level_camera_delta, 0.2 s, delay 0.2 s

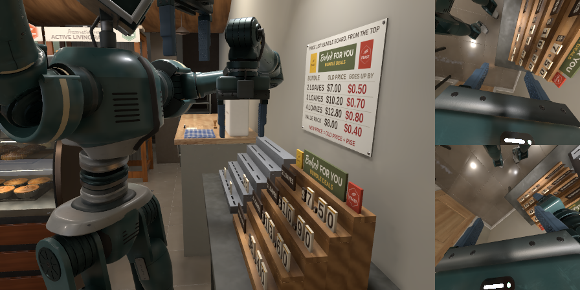R -52 -55 532, 0 100 0, 42 0 91, 110. L 54 108 627, 0 100 0, 100 0 8, 77. Base. Camera 1288, 0 22 98, 100 0 0

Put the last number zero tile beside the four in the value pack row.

done
